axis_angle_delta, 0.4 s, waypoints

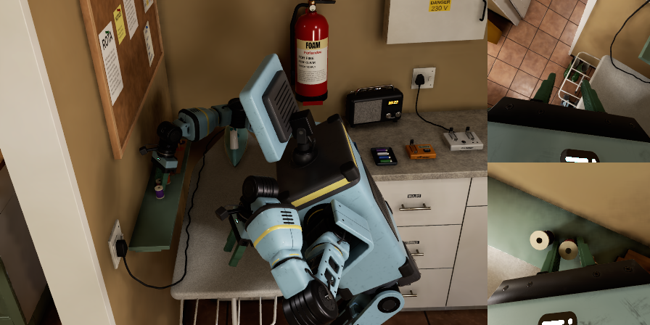R 630 -221 1021, 27 20 -94, 59 -81 0, 31. L 332 337 1164, 41 11 -90, 26 -96 0, 50. Base. Camera 225 1388 2095, 5 -85 -52, -100 -2 -6

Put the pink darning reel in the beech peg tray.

right position: -0.1 0.0 1.1; gripper: 0.0
left position: 0.0 0.0 0.0; rotation: -0.87 -0.42 0.27 0.1
base: 0.0 0.0 0.0
